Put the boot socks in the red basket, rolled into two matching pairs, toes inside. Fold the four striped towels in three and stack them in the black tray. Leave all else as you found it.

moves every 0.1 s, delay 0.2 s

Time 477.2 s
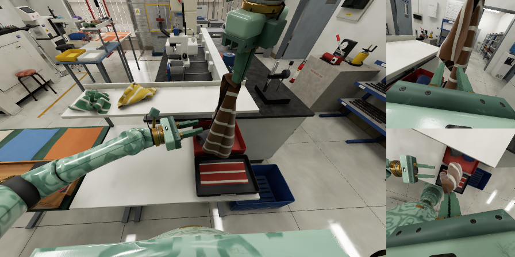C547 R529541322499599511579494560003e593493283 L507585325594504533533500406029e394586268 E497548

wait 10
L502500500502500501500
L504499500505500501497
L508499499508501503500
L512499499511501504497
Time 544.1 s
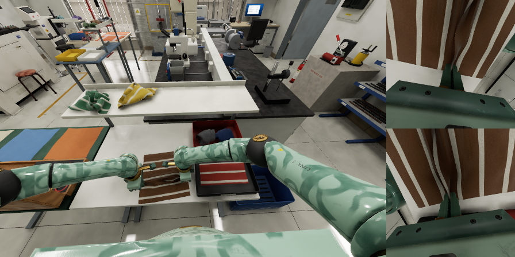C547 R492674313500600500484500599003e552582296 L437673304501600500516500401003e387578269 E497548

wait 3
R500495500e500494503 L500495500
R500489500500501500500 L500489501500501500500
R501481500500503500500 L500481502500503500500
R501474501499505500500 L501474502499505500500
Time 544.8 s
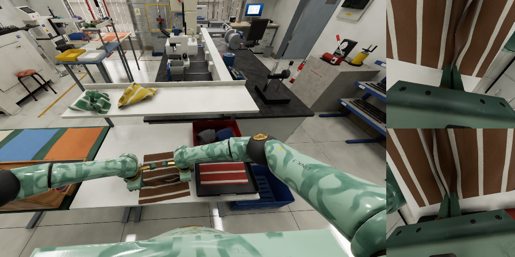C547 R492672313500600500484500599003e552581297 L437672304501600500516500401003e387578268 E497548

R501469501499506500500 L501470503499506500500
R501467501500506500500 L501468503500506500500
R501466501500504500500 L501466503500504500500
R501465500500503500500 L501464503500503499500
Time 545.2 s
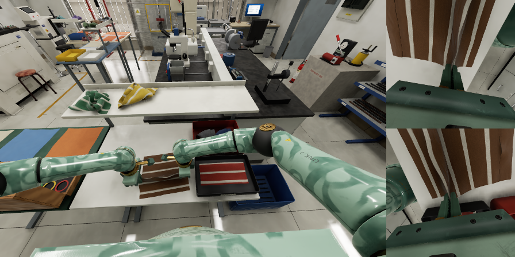C547 R492661314499600500492500600003e555575301 L437661305501600500509500400003e384573269 E497548

R503463499 L502463503
R503462499499501501500 L502462503500501499500
R503461499499500502500 L503461504500500498500
R503461499 L502461504e494478502
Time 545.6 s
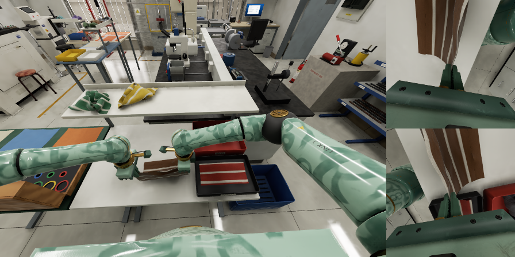C547 R493644314498600500496500600003e560563305 L438643307502600500504500400003e380563269 E497548

R504461499500500501500 L502461503499500498500
R504461498500500502500 L503461503
R507463498 L507463503500500498500
R511466497499500501500 L512466502500500498500
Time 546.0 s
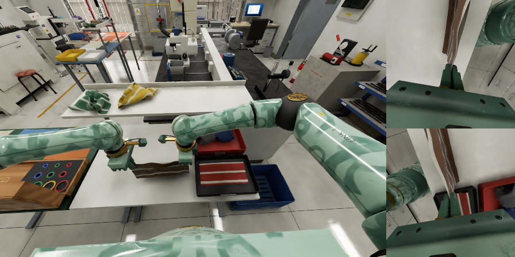C547 R494629313496600500496500600003e564555307 L438628308505600500505500400003e378556269 E497548

R518470496499500502500 L518470500500500498500
R524474495 L523474498500500498500
R527477495500500502500 L527476497500500498500
R528477494500500502500 L528477497500500498500
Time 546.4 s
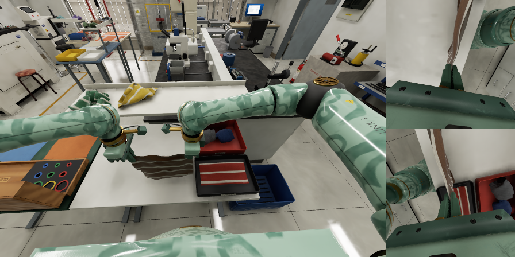C547 R500615312493600500496500600003e572546308 L444615308507600500505500400003e378550271 E497548

R529479494499500502500 L529479497500500498500
R530482494 L530481497500500498500
R531487494500500501500 L532486496
R532492493 L533491494
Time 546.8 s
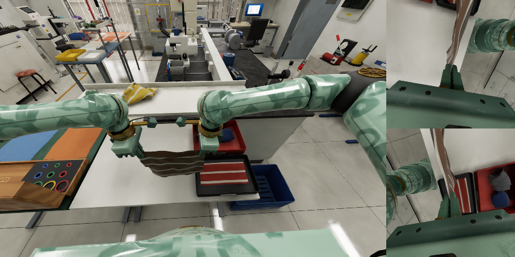C547 R513605309490599500496500600003e589538303 L457604307510599501505500400003e385545280 E497548

R534496493 L533496493
R534498493 L534499493
R534500493 L535500493500500499500
R534500493 L534499493
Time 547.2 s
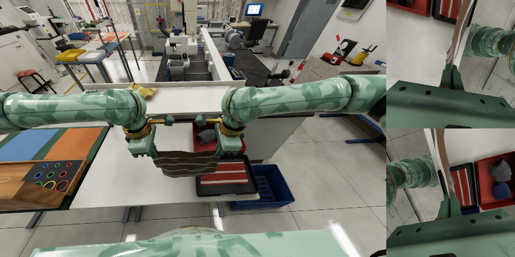C547 R525603307489599500496499600003e600537298 L469602304510599500505500400003e392543286 E497548

R533500493 L533499493
R531500494 L531499493
R523500495 L523500495
R514500496 L514500496
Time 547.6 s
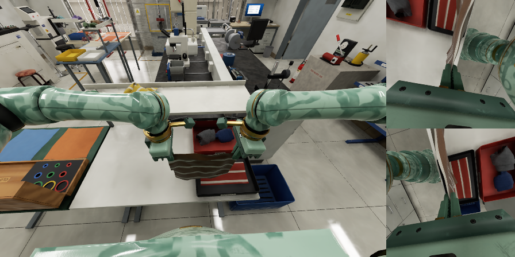C547 R539603304489599500496500600003e613538289 L484602302511599500505500400003e404542294 E497548

R506500498 L506500498
hold
R500499500
hold
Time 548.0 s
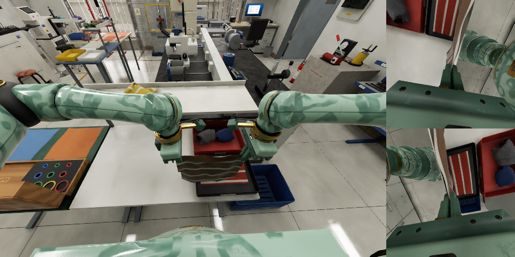C547 R545603303489599500496500600003e619539283 L489602300511599500505500400003e411542297 E497548

hold
hold
hold
hold
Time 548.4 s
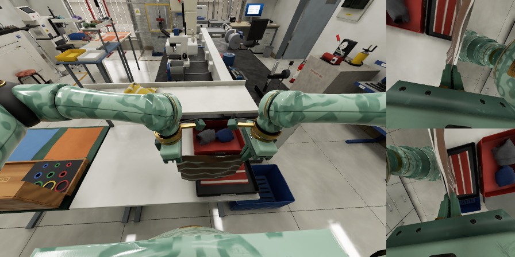C547 R545603303489599500496500600003e619538283 L489602300511599500505500400003e411542297 E497548

hold
hold
hold
hold
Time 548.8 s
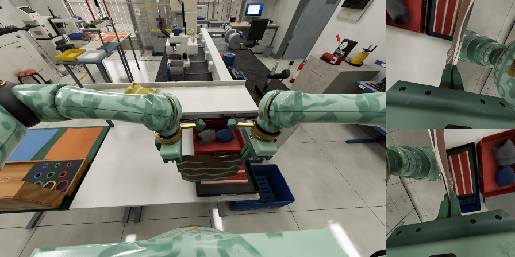C547 R545603303489599500496500600003e619538283 L489602300511599500505500400003e411542297 E497548

hold
hold
hold
hold
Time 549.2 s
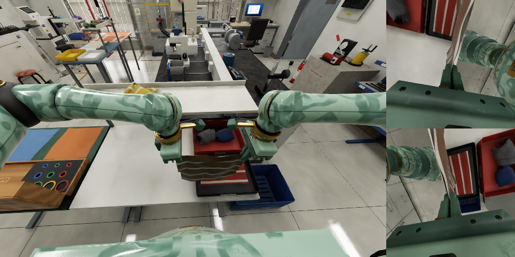C547 R545603303489599500496500600003e619538283 L489602300511599500505500400003e411542297 E497548

hold
hold
hold
hold
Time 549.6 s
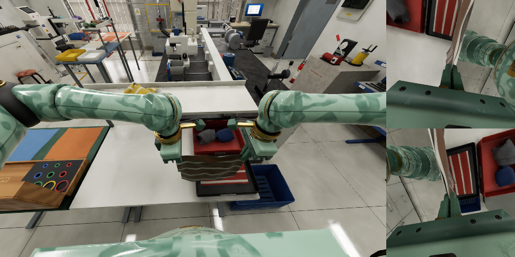C547 R545603303489599500496500600003e619538283 L489602300511599500505500400003e411542297 E497548

hold
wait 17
R501500499 L501499499
R504500499 L504499499
R508500498 L508500499
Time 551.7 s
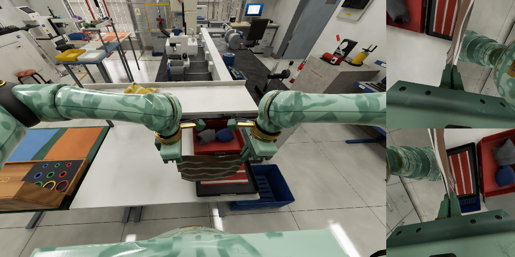C547 R545603303489599500496500600003e619538283 L489602300511599500505500400003e411542297 E497548

R514500497 L514500497
R520500496 L521500496
R524500496 L525500495
R526500496 L526500495
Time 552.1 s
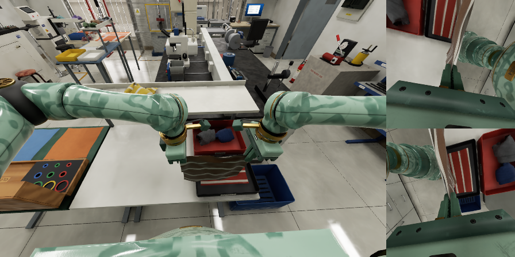C547 R550603302489599500496500600003e624539277 L495602300511599500505500400003e417541299 E497548

R525500496 L525500495
R524501495 L524500495
R522503495 L522502495
R520505495 L520505495
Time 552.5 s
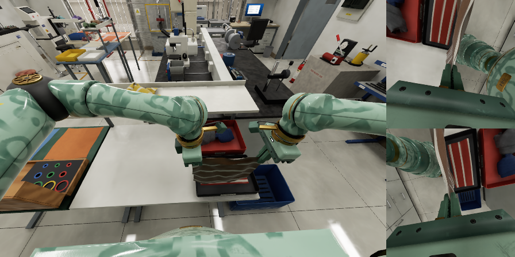C547 R561603300489599500496500600003e630540267 L505603298511599500505500400003e428541302 E497548

R516509495 L516509495
R513512495 L513512494
R509513496 L509514495
R506514496 L506514496
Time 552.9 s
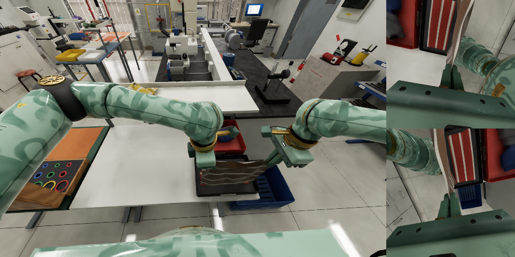C547 R568606298489599499495500600003e633541260 L512606296511599500505500400003e434542303 E497548

R503514498 L503514498
R501515499 L501515499
R500515500 L499515500e499516498
R499515500 L499515499e499515498
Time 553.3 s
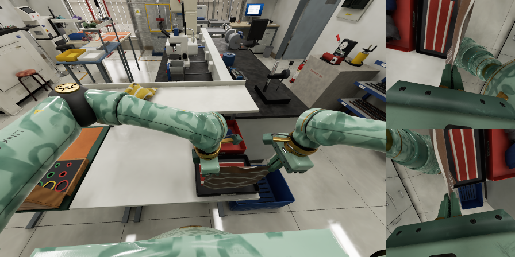C547 R570613297489599499496500600003e634543257 L515612295511599500505499400003e437546303 E497548

R499514500 L499514500
R499513501 L500514501
R500510504 L500511504
R500507507 L499507507
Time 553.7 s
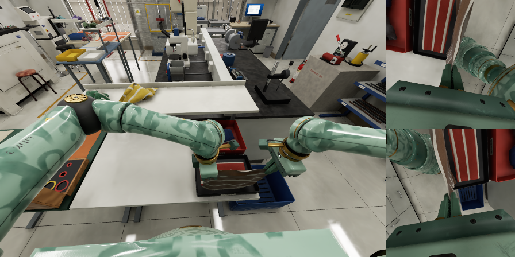C547 R570619297490599499495500600003e634545259 L514618295511599500504500400003e437552302 E497548

R499504510 L499503511
R498501513 L499502513
R499500514 L499501513
R499500514 L499501514
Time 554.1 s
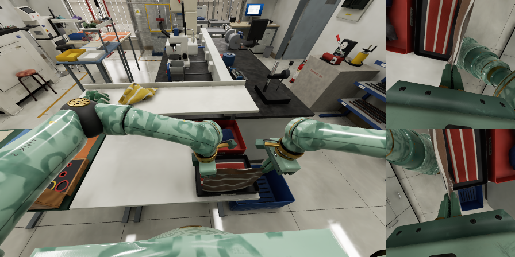C547 R570622301490599499495500600003e633546261 L514621298511599500505500400003e437555302 E497548

R499501514e496496510 L499500514
R499500515e496496510 L499500515
R499500515 L499500515
R499501515 L499501515
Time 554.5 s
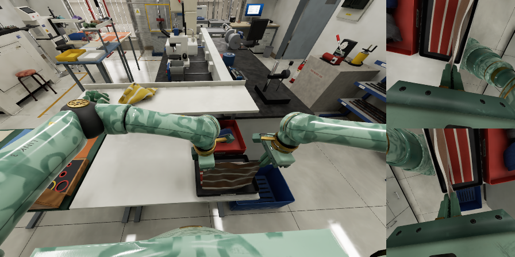C547 R569622307490599499495500600003e631546266 L514622304511599500505499400003e436555301 E497548

R499503516 L499503515
R499504516 L499504516
R499506516 L499506516
R499508516 L499508516
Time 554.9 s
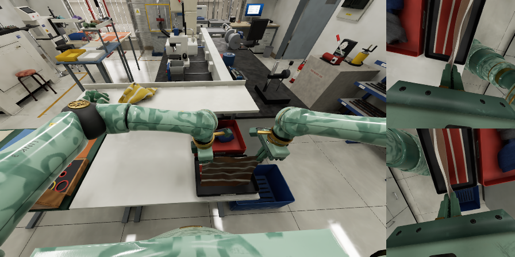C547 R569623314490599499495500600003e628546270 L514623311511599500505499400003e437556301 E497548

R499511516 L499511515
R499513514 L499514514
R499514513 L499515513
R499513512 L499514512
